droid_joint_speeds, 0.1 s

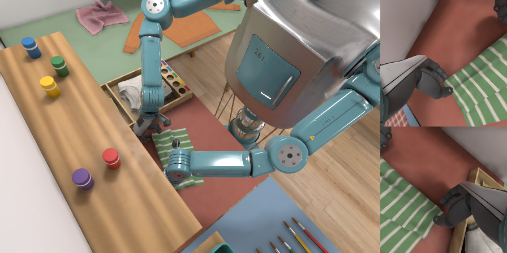R joints 77 26 -107 79 65 -60 80, 483 -142 42, -42 12 -90, 87 -23 -44, 38, tips 15 20 124, 21 73 125, 4 73 125. L joints 63 4 -73 46 52 -68 27, 539 64 41, -43 11 -90, -87 23 44, 26, tips 15 -26 124, 21 -68 125, 4 -67 125. Torso joints 352. Base. Camera 715 248 866, -39 -35 -85, -79 61 11

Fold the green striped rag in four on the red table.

[0.05, 0.02, -0.02, 0.15, -0.12, -0.07, 0.16, 0.60, 0.000, 0.000, 0.000, 0.000, 0.000, 0.000, 0.000, 0.000, 0.000, 0.00, 0.12, 0.01, 0.26, -0.02, -0.06, 0.06, 0.73, 0.000, 0.000, 0.000, 0.000, 0.000, 0.000, 0.000, 0.000, 0.000, 0.000, 0.000, 0.000, 0.00]
